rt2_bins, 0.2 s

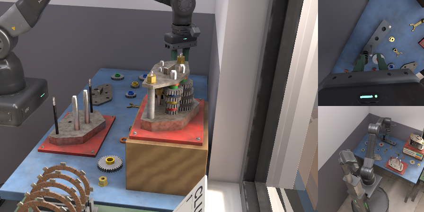R 688 85 151, 0 0 -100, -76 -65 0, 35. Base. Camera 748 -1104 566, -10 90 -44, 99 12 3

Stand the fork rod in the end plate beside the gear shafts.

0 128 127 115 128 128 128 175 128 128 128
